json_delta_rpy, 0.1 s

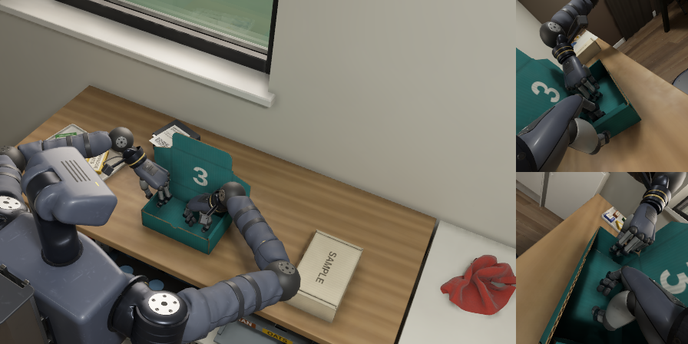R 530 11 797, 1 0 -100, 6 100 0, 28, tips 16 28 123, 23 71 124, 6 71 125, -10 41 64, -21 39 58. L 515 157 824, 2 -7 -100, -13 99 -7, 8, tips 15 -35 123, 23 -58 124, 6 -59 123, -10 -40 61, -22 -40 56. Base. Camera -410 -649 2160, 64 33 -70, 52 -85 8

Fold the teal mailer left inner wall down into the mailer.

{"right": {"grip": 0.37}, "left": {"position": {"x": -0.8, "y": 0.4, "z": -1.9}, "rotation": {"roll": -1.2, "pitch": 0.3, "yaw": 0.0}, "grip": 0.00, "ring": {"ring_x": 0.3, "ring_y": -1.4, "ring_z": -1.6}, "little": {"little_x": 0.9, "little_y": -0.8, "little_z": -1.3}}}
